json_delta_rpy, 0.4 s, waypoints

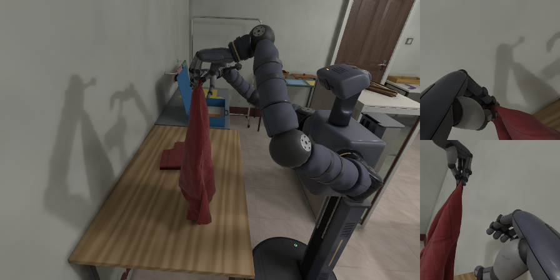R 565 -150 1312, 19 69 -70, 55 51 66, 57, tips 15 11 124, 21 83 126, 4 83 125, -13 84 122, -28 86 109. L 579 70 1413, 42 -4 -91, -90 8 -42, 0, tips 13 -41 124, 22 -51 126, 2 -50 125, -12 -47 122, -28 -49 109. Base. Camera 542 778 1607, -1 -87 -50, -100 -1 4

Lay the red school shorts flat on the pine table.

{"right": {"position": {"x": 0.2, "y": -20.9, "z": -19.5}, "rotation": {"roll": 4.7, "pitch": 12.5, "yaw": -5.1}, "thumb": {"thumb_x": 0.1, "thumb_y": -0.8, "thumb_z": 0.2}, "index": {"index_x": 0.0, "index_y": -0.1, "index_z": 0.0}, "middle": {"middle_x": 0.5, "middle_y": -0.1, "middle_z": 0.4}, "ring": {"ring_x": -0.1, "ring_y": -0.3, "ring_z": -0.6}, "little": {"little_x": 0.3, "little_y": -0.2, "little_z": -0.3}}, "left": {"position": {"x": -0.5, "y": -0.1, "z": 7.5}, "rotation": {"roll": 0.0, "pitch": -0.1, "yaw": 0.0}, "thumb": {"thumb_x": 7.6, "thumb_y": -40.1, "thumb_z": -23.5}, "index": {"index_x": -4.0, "index_y": 25.1, "index_z": -13.1}, "middle": {"middle_x": 2.7, "middle_y": 12.1, "middle_z": -6.6}, "ring": {"ring_x": 0.0, "ring_y": 0.1, "ring_z": 0.0}, "little": {"little_x": 0.1, "little_y": 0.0, "little_z": 0.0}}}
